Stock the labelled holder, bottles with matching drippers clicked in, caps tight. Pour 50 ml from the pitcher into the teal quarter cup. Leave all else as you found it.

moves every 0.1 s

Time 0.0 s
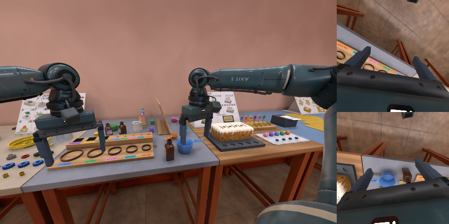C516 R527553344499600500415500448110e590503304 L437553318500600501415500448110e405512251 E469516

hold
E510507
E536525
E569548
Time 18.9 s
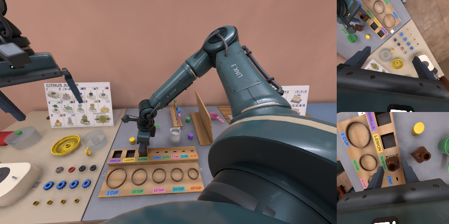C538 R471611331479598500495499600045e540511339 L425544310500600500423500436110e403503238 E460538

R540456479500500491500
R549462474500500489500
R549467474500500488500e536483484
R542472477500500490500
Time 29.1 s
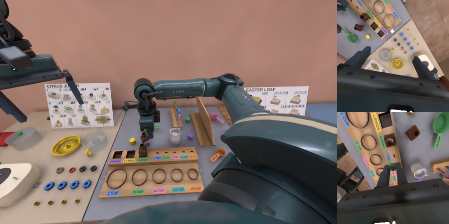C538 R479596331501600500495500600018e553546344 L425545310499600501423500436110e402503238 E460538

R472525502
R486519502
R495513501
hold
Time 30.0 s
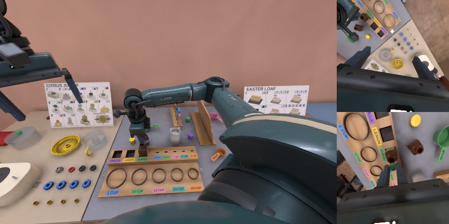C538 R471604332500600500495500600018e545549345 L425544310499600501423500436110e402503239 E460538

R497504499
R496504498
R496504498
R497505499501500501500
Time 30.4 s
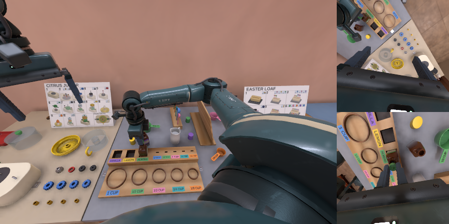C538 R469606331500600500495500600018e543550345 L425544310500600501423500436110e402503238 E460538

R499506500
R500505500500500500500
R500504500
R500503500
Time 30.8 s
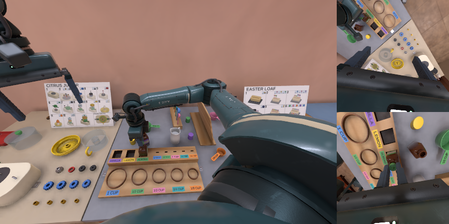C538 R469608331500600501495499600018e543551344 L425544310500600501423500436110e403503238 E460538

R500503500
R501504500
R500505500
R500500500
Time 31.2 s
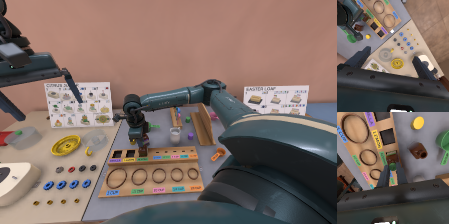C538 R469609331500600501495499600018e543551345 L425544310499600501423500436110e402503239 E460538

hold
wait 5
R501502500
R501504500
R501506500
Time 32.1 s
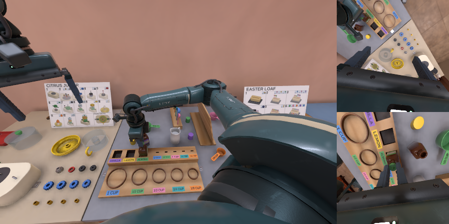C538 R469609331499600501495499600018e543551344 L425544310500600501423500436110e402503239 E460538

R501509500
R501511500
R501512500
hold
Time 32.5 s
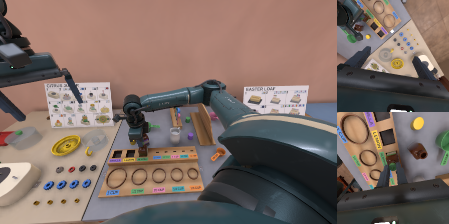C538 R468610331499600501495499600018e543551345 L425544310499600501423500436110e402503239 E460538

hold
R501506500500500499512
R501500500500500500538 L499500501
R500494500 L495500495
R500484502500499501500 L490499487
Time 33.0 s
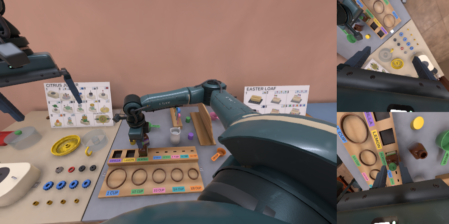C538 R469609331499600501495499600037e543551344 L424544308500600500423500436110e402503237 E460538

R499478510500493500500 L481499476
R499477522500485499500 L473499468
R498489534499476499500 L466499460
R498503541499471500500 L462499453e475504452
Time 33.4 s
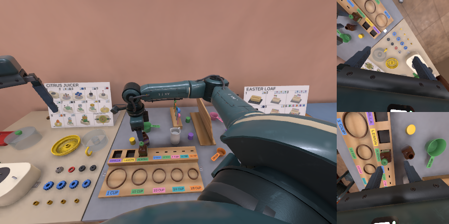C538 R468601340500600500475500597056e544547345 L413543296499600501423500436110e392504224 E460538

R498514535500474500500 L460499450e478505449
R499519525501480499500 L459499450e481509449
R499518515501488500500 L459499450499500499500e484513451
R500514509500494500500 L459499450e489512452
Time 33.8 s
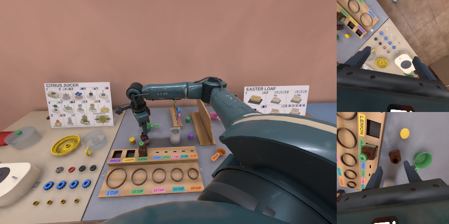C538 R468608351500600500447500585056e543549345 L396543275500600501423501436110e384508202 E460538

R500507504 L461499452
L464499455
L469499463
L476499471
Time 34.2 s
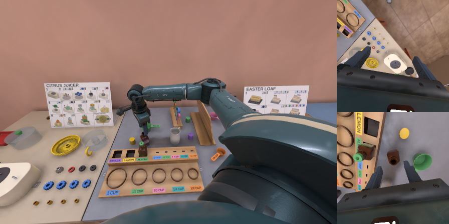C538 R468609352500600500446500584056e543550345 L380543256500600501423501436110e382514185 E460538

L483500479
L489500487
L495500493499500500500
hold
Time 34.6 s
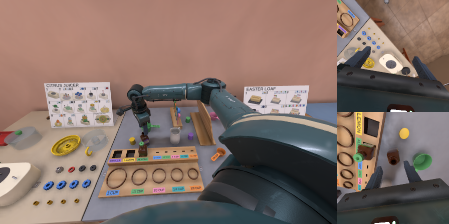C538 R468609352500600500446500584056e543550345 L375543249500600500423500436110e381516180 E460538

hold
hold
R498507500
R497515500
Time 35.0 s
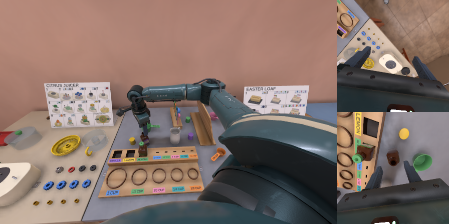C538 R467611352500600500446500584056e542551344 L375543249500600500423500436110e381516180 E460538

R497525500
R499531500
R500533500
R500528500
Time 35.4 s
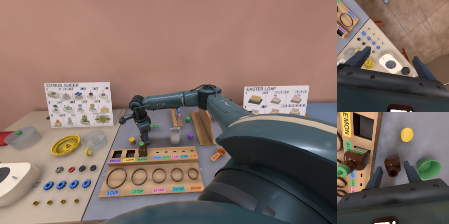C538 R467624352500600500446500584056e540556344 L375543249500600500423500436110e381516180 E460538

R500520500
R500514500
R500507500
hold
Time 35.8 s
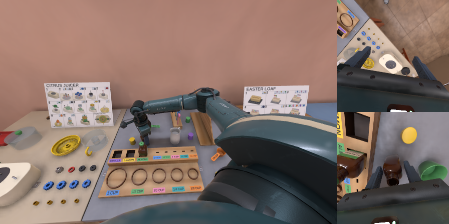C538 R467629352500600500446500584056e540559343 L375543249500600500423500436110e381516180 E460538

hold
R500500500500500500460
R500500500500500500460
R500500500500500500460
R500500500500500500460
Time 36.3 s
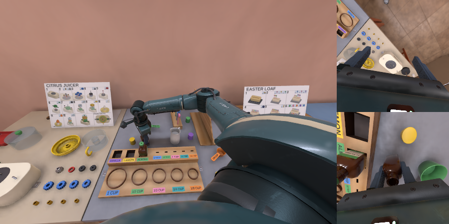C538 R467629352500600500446500584040e540559343 L375543249500600500423500436110e381516180 E460538

R500500500500500500490
R500500500500500500490
R500498500500500500490
R500492500
R498483499500501501500
R491473494500505500500
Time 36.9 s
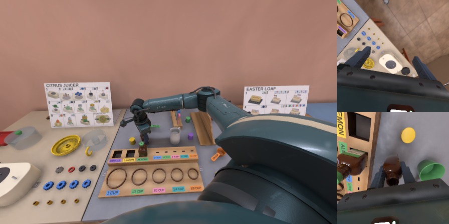C538 R467626352500600500446500584040e540557343 L375543249500600500423500436110e381516180 E460538

R482465487500510500500
R468465476500517500500 L499500500
R458471468500522500500
R454481465500523500500e453494493
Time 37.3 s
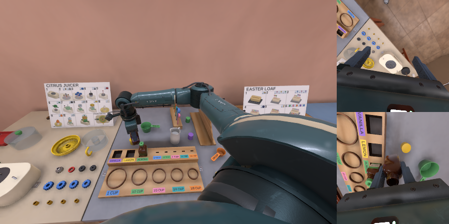C538 R454612343500600500467500594040e530553343 L375542249500600500423500436110e381516180 E460538

R455491466500522500500e454496490
R462503471500517500500
R471509478500512500500
R483512487500507501500
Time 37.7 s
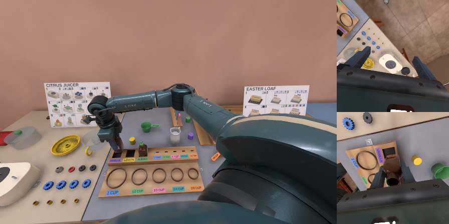C538 R438612331500600500492500600040e513553338 L375542249500600500423500436110e382516180 E460538

R492512494500504501500
R498508498
hold
hold
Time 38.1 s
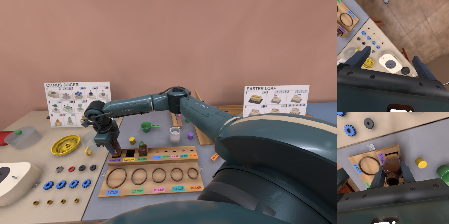C538 R436615329499600500495500600040e511555337 L375542249500600500423500436110e381516180 E460538

hold
R500501500
R499503500500499500500
R499505500
R500504500
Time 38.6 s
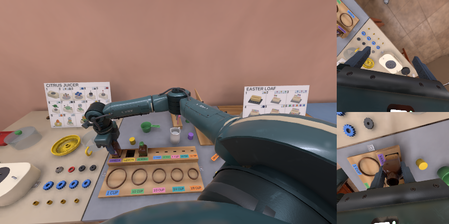C538 R436617329500600500495500600040e511556337 L375542249500600500423500436110e381516180 E460538

R500504500
R500503500
R500503500
R500503500
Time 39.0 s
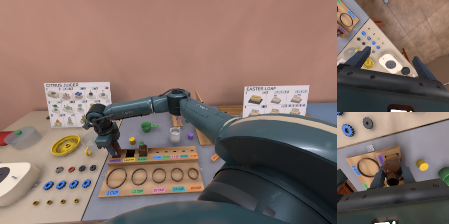C538 R436618329499600500494500600040e511557337 L375542249500600500423500436110e381516180 E460538

R500505500
R500505500
R501505500
R500505500
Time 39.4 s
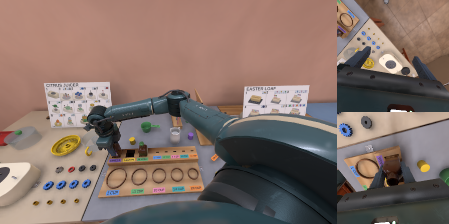C538 R436621329500600500494500600040e511558336 L375542249500600500423500436110e381516180 E460538

R500506500
R500505500
R500505500
R500505500
